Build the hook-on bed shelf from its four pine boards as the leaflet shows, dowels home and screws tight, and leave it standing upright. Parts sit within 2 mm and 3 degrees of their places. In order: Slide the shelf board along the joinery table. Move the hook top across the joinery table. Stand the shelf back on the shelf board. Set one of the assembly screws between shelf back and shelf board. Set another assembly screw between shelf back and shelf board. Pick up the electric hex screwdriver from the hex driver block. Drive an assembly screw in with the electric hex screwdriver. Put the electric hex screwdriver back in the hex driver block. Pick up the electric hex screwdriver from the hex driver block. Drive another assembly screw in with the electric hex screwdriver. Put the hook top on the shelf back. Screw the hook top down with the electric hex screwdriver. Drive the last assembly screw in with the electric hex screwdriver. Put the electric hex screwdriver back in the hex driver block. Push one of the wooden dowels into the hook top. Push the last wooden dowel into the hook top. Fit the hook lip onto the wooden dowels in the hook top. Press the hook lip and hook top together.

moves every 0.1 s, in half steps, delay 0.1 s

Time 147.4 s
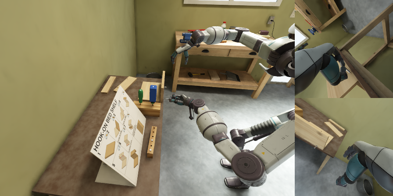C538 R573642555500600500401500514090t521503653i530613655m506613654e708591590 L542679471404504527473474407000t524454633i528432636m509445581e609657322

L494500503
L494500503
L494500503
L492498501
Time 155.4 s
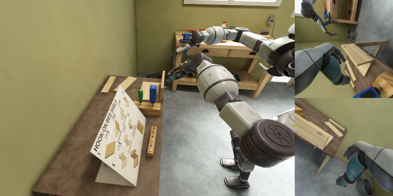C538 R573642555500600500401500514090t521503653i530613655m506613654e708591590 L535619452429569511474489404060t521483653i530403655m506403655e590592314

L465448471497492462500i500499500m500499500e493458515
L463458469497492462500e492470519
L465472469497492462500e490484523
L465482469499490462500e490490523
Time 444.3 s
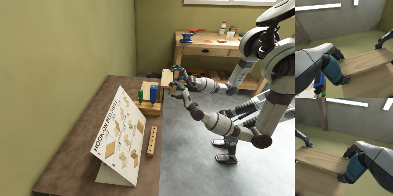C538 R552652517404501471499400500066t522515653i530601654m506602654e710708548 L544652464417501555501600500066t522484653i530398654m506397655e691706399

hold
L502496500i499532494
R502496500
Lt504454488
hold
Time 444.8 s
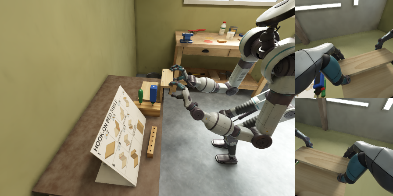C538 R552652517404501471499400500066t522515653i529601654m505602654e710708549 L544652464417501555501600500066t522485653i530399655m506398655e691706399

hold
hold
hold
hold
hold
L500498500
hold
hold
hold
hold
hold
hold
hold
Rt502546488
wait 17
Ri500470494
hold
hold
hold
hold
hold
hold
Rt501529496i500481498m501491499 Lt502471495i500519497m500509498
Rt500505500i500497500m500498500 Lt500495500i500503500m500502500
Rt500499500i500501500m500501500 Lt500501500i500499500m500499500
hold
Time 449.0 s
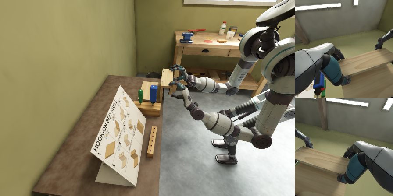C538 R552652517404501471499400500068t521514653i530601655m506602654e710708549 L544652465417501555501600500068t522486653i530399654m506398654e691706399

Rt500501500i500502500m500502500 Lt500499500i500498500m500498500
Ri500502500m500502500 Li500498500m500498500
Rt500499500i500505500m500504500 Lt500501500i500496500m500495500
Rt500495499i500507500m500507500 Lt500506500i500493500m500493500
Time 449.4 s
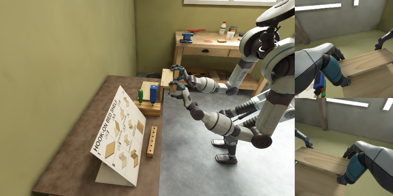C538 R552651517404501471499400500074t521510653i530604655m505605654e710708549 L544651464417500555501600500074t522490653i530396655m506395655e691706399

Rt500492499i500510500m500510500 Lt500509500i500490500m500490500
Rt500489500i500510500m500511500 Lt500511499i500489500m500490500
Ri500511500m500511500 Lt500509500i500489500m500489500
Ri500507500 Lt500505500m500493500
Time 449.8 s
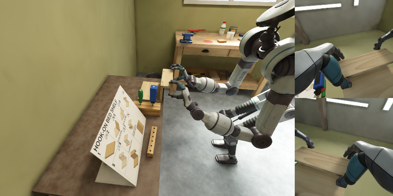C538 R552651517404500471499400500095t521500653i530615655m505616654e710708548 L544651464417500555500600500095t521500653i530385655m506384655e691706399

Ri500503500m500503500 Li500498500m500497500
Ri500499500 Lm500501500
R502500502i500498500m500498500 L502500500t500499500i500502500m500502500
R506500503 L506500495
R514500505 L513500491
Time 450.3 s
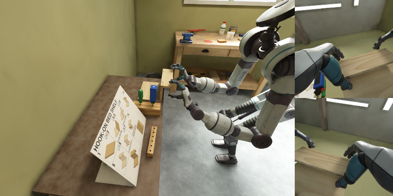C538 R553651517404501471499400500101t521497653i530619655m505620654e710708549 L544651464417500555500600500101t521503653i530381655m506381655e691706399

R525500506 L523500486e526500496
R537498511 L532500479
R552496516 L544498472
R564492518e563494510 L555492463
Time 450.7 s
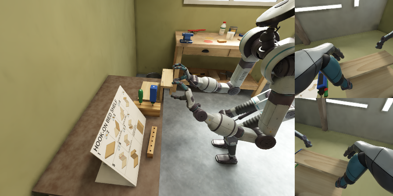C538 R559651519404501471499400500101t521497653i530618655m505619654e716708550 L550652461417501555501600500100t521502653i530382655m506381655e696705397

R578482523e576490515 L568480454
R585472525e580484521 L572472451
R578470523e574482522 L568472456
R562474521e560484515 L555476463
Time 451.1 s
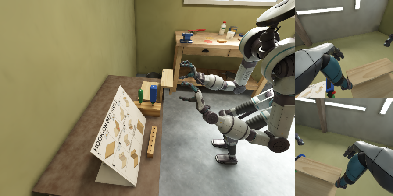C538 R575647524404501471499400500101t521497653i530618655m505619654e731706554 L564647451417501555501600500100t521502653i530382655m506381655e710702390

R541484512500500500500e541490508 L536484475
R523490508e522494504 L519490486
R508496503 L507496493
hold
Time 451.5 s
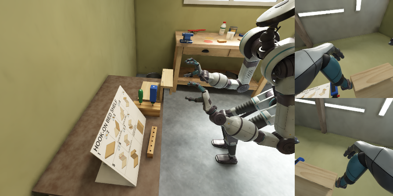C538 R584644526404501471499400500101t521497653i530618655m505619654e741703557 L571644447417501555501600500100t521502653i530382655m506381655e719699385

hold
hold
hold
hold
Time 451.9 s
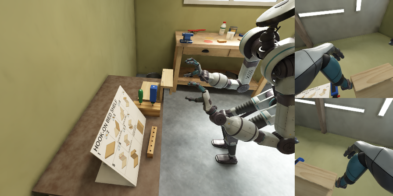C538 R583644526404501471499400500101t521497653i530618655m505619654e741703557 L571644447417500555500600500100t521502653i530382655m506381655e719699385

hold
hold
hold
hold
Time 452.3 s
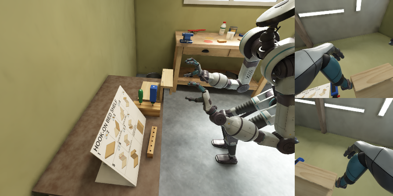C538 R583644526404501471499400500101t521497653i530618655m505619654e741703556 L571644447417500555500600500100t521502653i530382655m506381655e719699385

hold
hold
hold
hold
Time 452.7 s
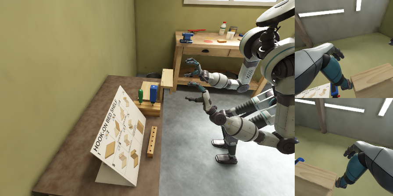C538 R583644526404501471499400500101t521497653i530618655m505619654e741703556 L571644447417500555500600500100t521502653i530382655m506381655e719699385

done
